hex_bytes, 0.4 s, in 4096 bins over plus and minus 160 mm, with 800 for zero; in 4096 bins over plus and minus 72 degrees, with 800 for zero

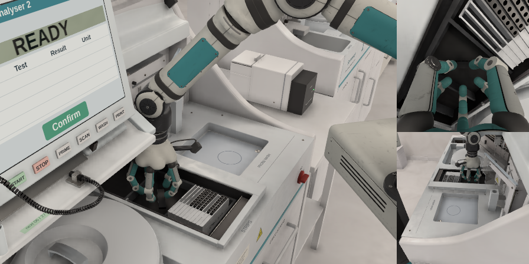R -78 755 960, 0 100 0, -72 0 -69, 51, tips 0 -33 147, 32 -11 146, 19 27 146, -19 27 147, -32 -10 146. Camera 792, 2 52 85, 100 -4 0

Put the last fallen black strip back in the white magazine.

82E7CE8DC800800800AE0800800800800800800800800800800800800800800800
